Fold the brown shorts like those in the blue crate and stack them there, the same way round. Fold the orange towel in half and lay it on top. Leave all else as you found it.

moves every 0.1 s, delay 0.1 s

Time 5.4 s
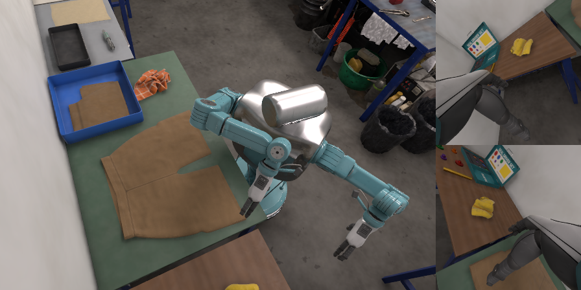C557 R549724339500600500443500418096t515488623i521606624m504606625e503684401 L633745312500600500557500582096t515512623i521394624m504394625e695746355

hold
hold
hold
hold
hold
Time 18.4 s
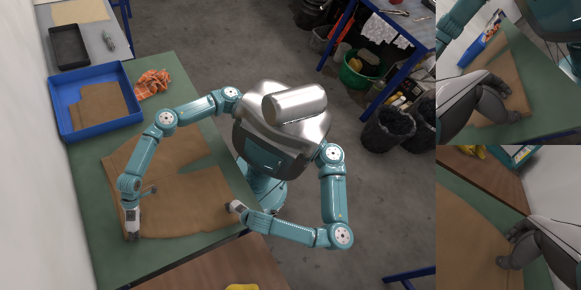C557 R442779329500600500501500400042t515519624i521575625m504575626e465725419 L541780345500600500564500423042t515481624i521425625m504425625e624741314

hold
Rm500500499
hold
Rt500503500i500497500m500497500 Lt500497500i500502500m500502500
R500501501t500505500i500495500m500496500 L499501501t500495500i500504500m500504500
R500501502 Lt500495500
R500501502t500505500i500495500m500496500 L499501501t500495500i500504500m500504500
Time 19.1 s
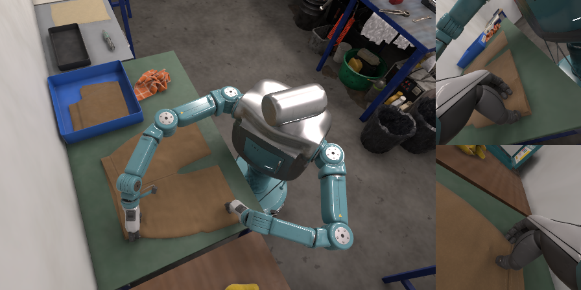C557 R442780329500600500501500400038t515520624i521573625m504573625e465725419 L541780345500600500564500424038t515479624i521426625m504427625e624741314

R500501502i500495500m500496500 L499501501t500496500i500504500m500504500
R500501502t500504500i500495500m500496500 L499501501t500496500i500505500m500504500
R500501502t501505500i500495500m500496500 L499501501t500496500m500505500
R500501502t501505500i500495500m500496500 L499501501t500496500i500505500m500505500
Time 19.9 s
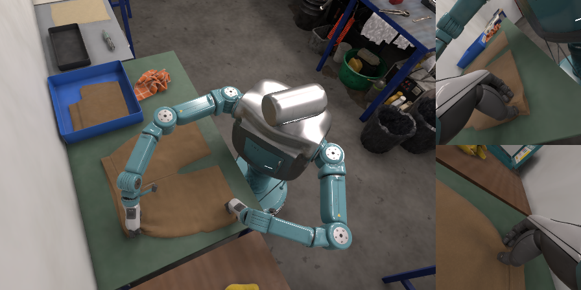C557 R442780331500600500501500400021t515528625i521561626m504565625e464724422 L540780346500600500564500424020t515470625i521434626m504436625e623741314

R500501502t500506500i500494500m500496501 L499501501t500495500i500507500m500505500
Rt500507499i500494499m500495500 L499502501t500495500i500508499m500505500
R499502502t500508499i500493499m500494499 L499502501t500494500i500508499m500505500
R500502502t500507499i500494499m500494499 L499502501t500494500i500509499m500505500
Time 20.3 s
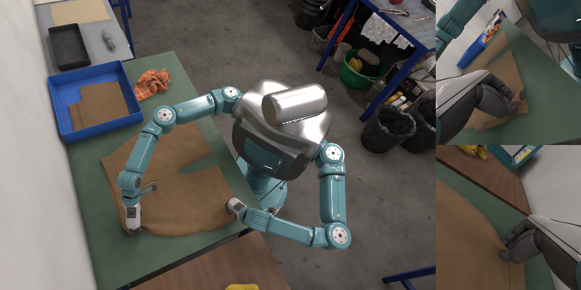C557 R442779331500600500501500400011t515532625i521555626m504560626e463724423 L539779347500600500564500424010t515465625i521439626m504442625e622741315

R500501502t500507500i500495500m500495500 L499502501t500494500m500505500
Rt500501499i500495499m500495500 L499502501t500493499i500507499m500506499
Rm500495500 Lt501494499i500508498m500506499
R499502500m500494500 Lt501496498i500508498m500502499
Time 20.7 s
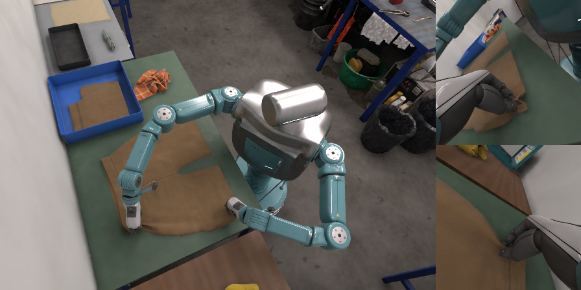C557 R443779332500600500501500400003t515535625i522552626m504555626e463724423 L539779347500600500564500424002t514463626i521445626m504446626e621741315

Rm500494500 Lt501494498i500504499m500502499
Rt501504499i499499499m500499499 Lt502482494i499510496m500506497
Rt502516496i499492497m500497498 Lt503470488i498517492m501510495
Rt503528490i498484493m500494495 Lt505462482i497522488m501513493
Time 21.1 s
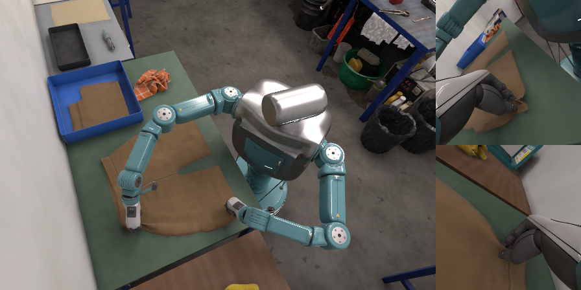C557 R442779332500600500501500400003t515532625i521549625m504549626e463724423 L539780348500600500564500424001t514463625i522448626m504447626e621741315

Rt504535484i497478489m501490494
Ri497478488m501489494 Lt506464482
Li499523489
hold
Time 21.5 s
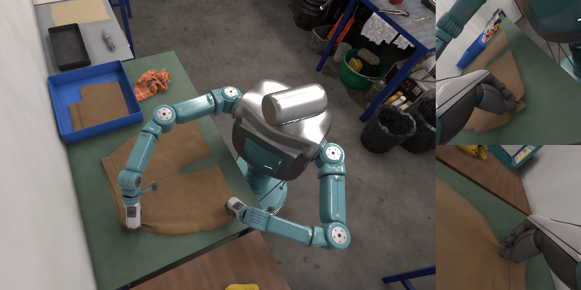C557 R442780332500600500501500400000t515534625i521549625m506550625e463724423 L539779348500600500564500424000t514461625i521447626m503447626e621741315

hold
hold
hold
R500499500 L500496501
R499496501 L499490502
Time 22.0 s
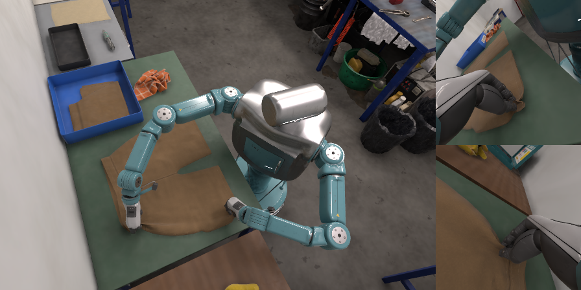C557 R442780332500600500501500400000t515535624i521550625m505550625e463724423 L539779348500600500564500424000t514462625i520448626m503447626e621741315

R499493501500499500500 L499484503
R499491501500498500500 L499481504
R499490501500498500500 L498479506e495486499
R499490501 L497479507
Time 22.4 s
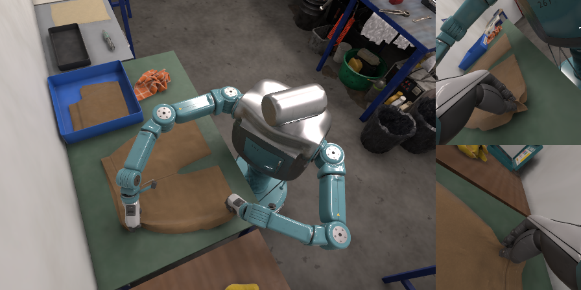C557 R442777333500600500502500400000t515535624i521550625m505550625e463723424 L539773349500600500564500424000t514462625i520448626m503447626e620738314

R498490502500498500500 L497478508
R498489503 L497477509
R498489503500498500500 L496477510
R498489503500497500500 L495477511500502500500
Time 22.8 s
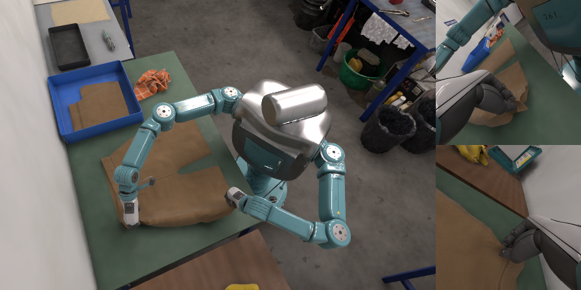C557 R442772334500600500505500400000t515535624i521550625m505550625e462722424 L537763352500600500564500424000t514462625i520448626m503447626e617733314

R498490504500497500500 L495478512
R498490504500497500500 L494479513501502500500
R498490505500496500500 L494480515501502500500
R497490505500496500500 L494480515500503500500
